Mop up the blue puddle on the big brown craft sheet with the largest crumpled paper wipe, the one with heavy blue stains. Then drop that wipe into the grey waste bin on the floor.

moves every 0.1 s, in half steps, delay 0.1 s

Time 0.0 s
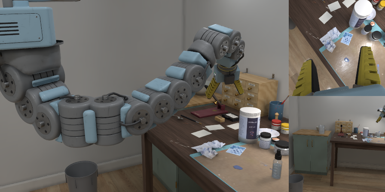C516 R574577510510588547599489500092e528544447

hold
R497508506499494496500
R494522511494482489500
R491528515492476485500
R493528515492476485500e485512516
R491528515492476485500e483532530
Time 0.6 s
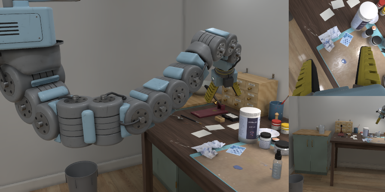C516 R573582513511589545597481514092e526545449

R491528517492476485496e480550547
R491534519491474482500e473560564
R490536523487470480500e468552572
R488542524485466479493e468546572
R489548529484460477500e464544573
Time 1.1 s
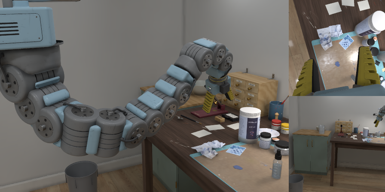C516 R570592519516591539583466544082e518560466

R487556530482454477492e462544573
R485556530480454474500e456542572
R485556530478454474491e452540569
R483556530478452476500e456542570
R487556528477452478492e461546566
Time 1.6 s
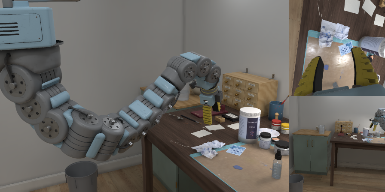C516 R566606526520593532550463578066e509570481

R489560527477452478500e466550561
R490560525477450478491e467546549
R492558525477452480500
R494560521475452482497
R494560521475450482500e478534525
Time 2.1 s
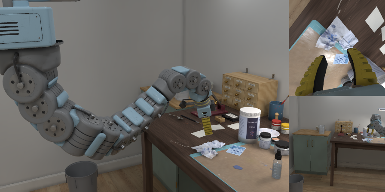C516 R564622533525594522502477597049e501582495

R497560518477452482500
R502554514480456485500
R505548509482464489500
R505544507489478492500
R503536507497490495500
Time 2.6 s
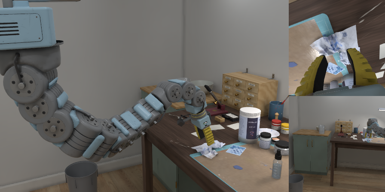C516 R564638537530594514462499592049e498590498

R502518500
R502504500500500500500
hold
hold
R502500500
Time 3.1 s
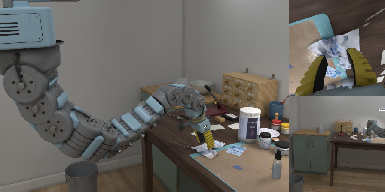C516 R564642537530594513459500591049e497592498

R504504501
R504508501
R504512501
R504512501
R504510501
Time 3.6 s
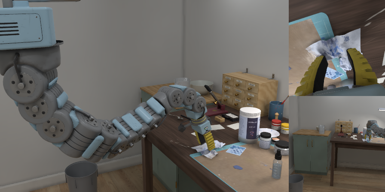C516 R565644537530594513460500591049e498593498

R502510502
R502510502
R502510500
R502510500502500498500
R500510500502500498497
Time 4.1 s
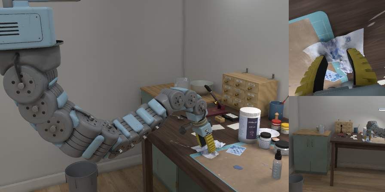C516 R566646538531594514459500591049e499594497

R498512500500500500508
R500512500500500500510
R500512500
R498516500500500502490
R498500500500500500500
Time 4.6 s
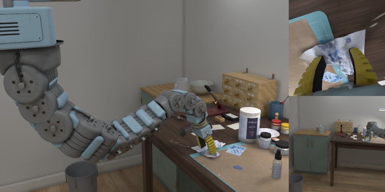C516 R566648538531594514460500591058e499596497

hold
hold
hold
hold
hold
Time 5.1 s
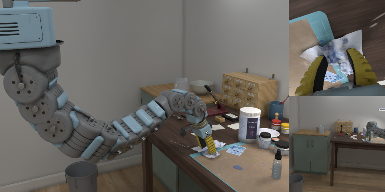C516 R566648538532594514460500591049e499596497

hold
R498504500500500502500
R498506500
R494506497
R491504494
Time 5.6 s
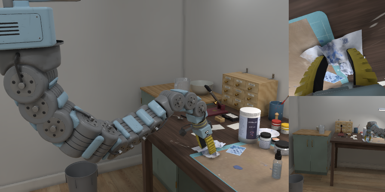C516 R566648538531594513460500591049e499596497

R487506494
R488506496502500500490
R490506496
R494506497500500502490
R496504499500500502490
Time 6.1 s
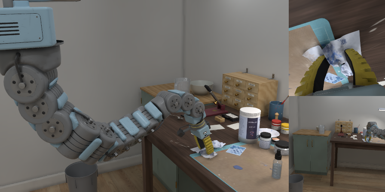C516 R564648537531594514459500591039e496597498

R496504497500500500490
R496504497502500500490
R496502497502500500490
R496502497500500500490
R496502499500500500490
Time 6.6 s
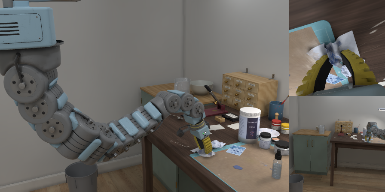C516 R563648536531594514459500591019e495597498

R496502497500500500492
R496502497500502500493
hold
R500502498
hold
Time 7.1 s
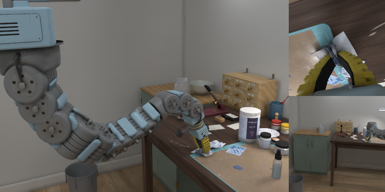C516 R562649536531594514460500591005e494598499

hold
R496480497
R495458493
R504442487
R516436474
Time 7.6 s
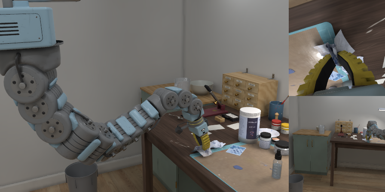C516 R562643535531594514460500591005e493596499

R534448455
R550466443
R559484435
R561496435500498502500
R560506433
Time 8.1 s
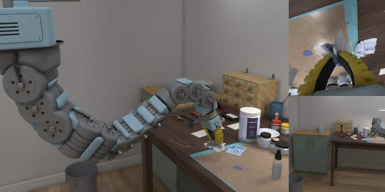C516 R573633521531594514460500591005e502590493

R559506435
R555508438
R547510447
R535514457
R525512470
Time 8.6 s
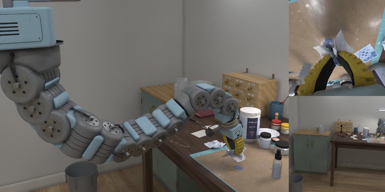C516 R588636504530594513459500591005e516589477

R513506484
hold
hold
hold
hold
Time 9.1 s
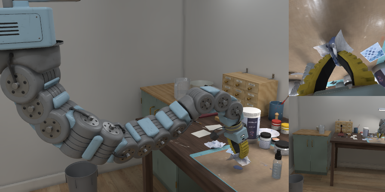C516 R590637501530594514459500591005e519590474

R502514502
R502530502
R500538500
R502540502
R502536502500500498500
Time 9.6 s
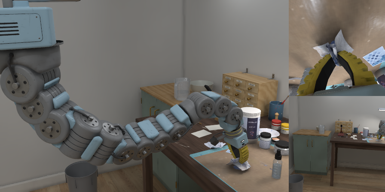C516 R591643501530594514459500591005e519593473

R500528502
R498520502
R500510500
R504502499
R507502497
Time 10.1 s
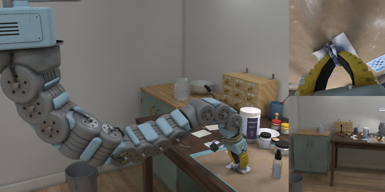C516 R591649502531594514459500591005e518597473

R508502499
R505502507
R502502511
R498502514
R496502513
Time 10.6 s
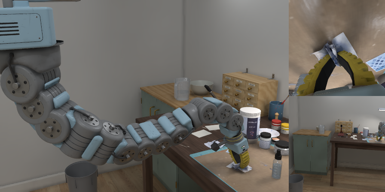C516 R592649503531594514459500591004e520595473

R492502513
R490502509
R489502506
R488502502
R486502498
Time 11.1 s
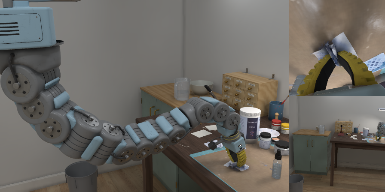C516 R590649505531594514459500591005e518596475

R489502494
R493502491
R498502486
R501502484500502500500
R503502482
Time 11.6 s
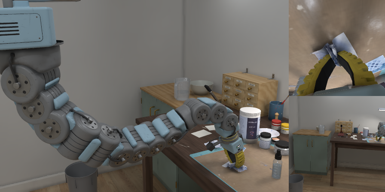C516 R588649503531594514459500591004e515598476

R503502484
R505502485
R507502485
R509502485
R509502485
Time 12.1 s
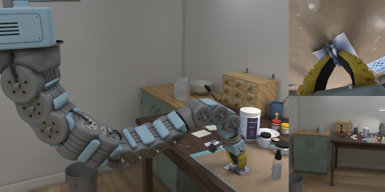C516 R589649500531594514460500591004e515599474

R511502486
R512502488
R514502488
R516502490
R516502501
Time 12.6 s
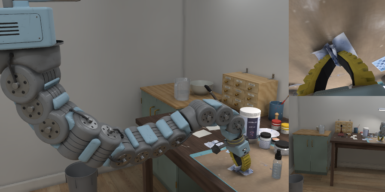C516 R592649497531594514460500591004e518598471

R513502510
R505502517
R501502520
R496502524
R494502525
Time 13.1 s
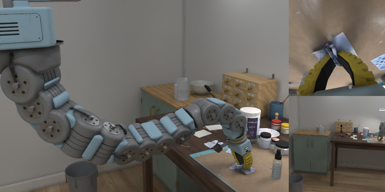C516 R594649500531594514460500592004e521595470

R492502525
R488502522
R484502522
R482502521
R479502519
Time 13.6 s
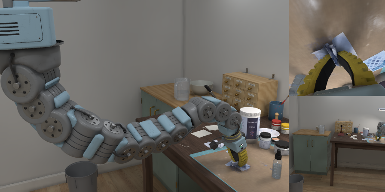C516 R591649507531594514460500591005e519595474

R478502513
R477502502
R477502490e474512508
R483504481e480508499
R492504472
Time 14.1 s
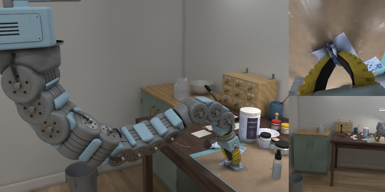C516 R586649508531594514459500591005e513598478

R499502469
R501504470
R507504471
R511502471
R513502472
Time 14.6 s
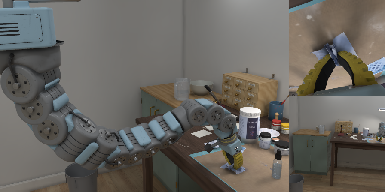C516 R586649499531594514460500591004e512600475

R516504474
R518504477
R522502479
R523502486
R522502491
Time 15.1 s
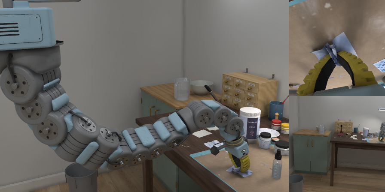C516 R591649494531594514460500591004e517598470

R516502503
R508502513
R498502522
R494502525
R492502525
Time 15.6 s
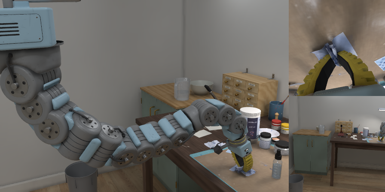C516 R593649497531594514460500592004e520596469

R490502525
R488502524
R490502523
R490502523
R490502523
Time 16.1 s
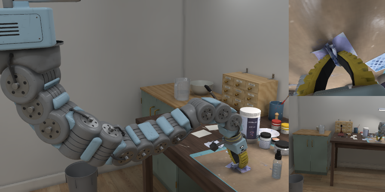C516 R591649503531594514460500592004e518596473

R488502522
R490500521
R494486513
R497466506
R495440507
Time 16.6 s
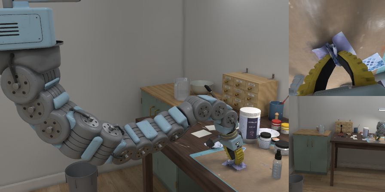C516 R589646508531594514460500591005e517595477

R489424514
R481420527
R474424534e488448522
R474440534e490456521
R482458525
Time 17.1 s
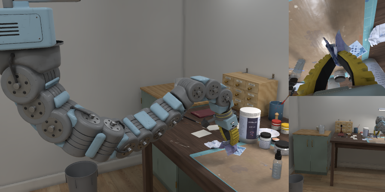C516 R584627514531594514460500592005e515585482

R489478516
hold
hold
hold
hold
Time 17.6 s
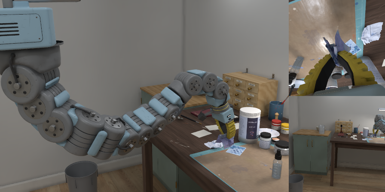C516 R582623517531594514460500592005e513581484

hold
hold
hold
hold
hold
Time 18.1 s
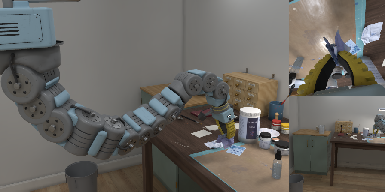C516 R582623517531594514460500592005e514581484

hold
hold
hold
B500502501
B500507503
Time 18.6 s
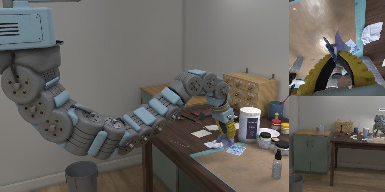C516 R582623517531594514460500591005e514581484

B500513506
B500520509
B501526511
B501533514
B501539516
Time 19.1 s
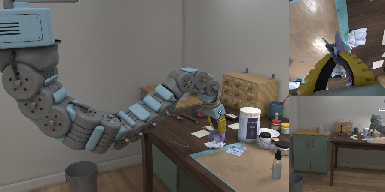C516 R575623532531594515457500590005e509581495

B502544519
B503549521
B504553523
B505558524
B506562526
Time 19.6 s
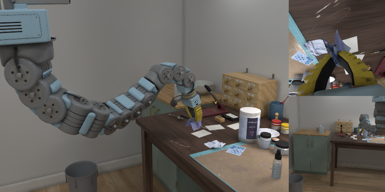C516 R556623571529594517450500586005e493581527

B508564528
B511566529
B512568529
B513569529
B515569530
